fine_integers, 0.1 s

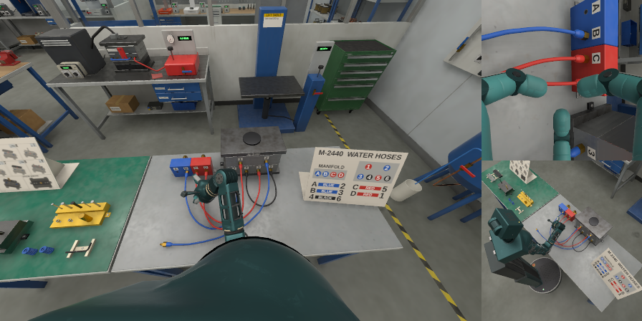R 431 289 155, 43 60 -67, 90 -22 38, 34, tips 0 -25 137, 22 13 136, -22 13 137. Base. Camera 104 17 819, 61 14 -78, 22 -98 0
43140,28945,15471,-20099,-18556,-11804,3446,0,-2517,13684,2230,1288,13645,-2223,1283,13692,0,0,0

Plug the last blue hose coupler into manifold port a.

37808,32127,14251,-18628,-19605,-11295,3439,0,-2512,13684,2186,1320,13638,-2234,1285,13685,-7,0,0
